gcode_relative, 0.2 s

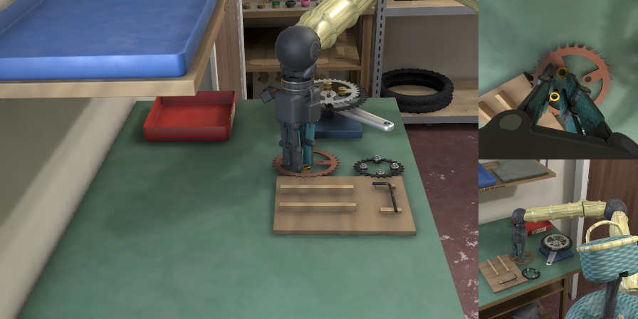R 793 -236 30, 2 9 -100, -85 -52 -7, 17. Camera 1052 818 667, -11 -86 -51, -99 16 -6

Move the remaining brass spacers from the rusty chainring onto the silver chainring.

G91 G1 X-1.7 Y-2.3 Z9.2 A0.0 B0.0 C0.0 S14.3
